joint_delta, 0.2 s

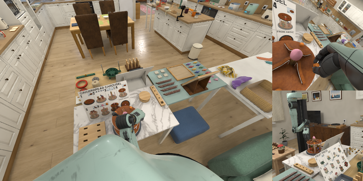R joints -75 -8 131 -32 -101 47, 271 330 198, 0 1 -100, 97 25 0, 12, tips 20 40 149, 31 70 150, 7 73 150, -14 52 67. Torso joints 743. Base. Head 54 50. Camera 76 62 939, 38 52 -77, 81 -59 0

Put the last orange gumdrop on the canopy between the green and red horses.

R496499490498505500488t500509498i499496499m500495498r500500500 B500500500
